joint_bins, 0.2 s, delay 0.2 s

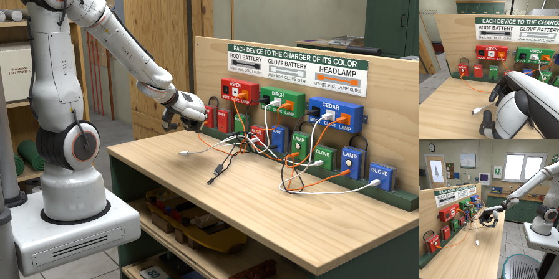R joints -18 -8 142 -56 -8 100, 519 229 120, 12 53 -84, 99 -15 4, 12, tips 24 43 155, 24 91 157, 9 62 106, -14 57 94, -30 55 85. Torso joints 517. Base. Camera -312 -1111 570, 55 78 -30, 81 -58 -2

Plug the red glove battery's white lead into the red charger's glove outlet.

135 147 113 101 105 138 23 128 128 128 128 128 128 128 128 128 128 128 128 128 128 128 128 128 128 128
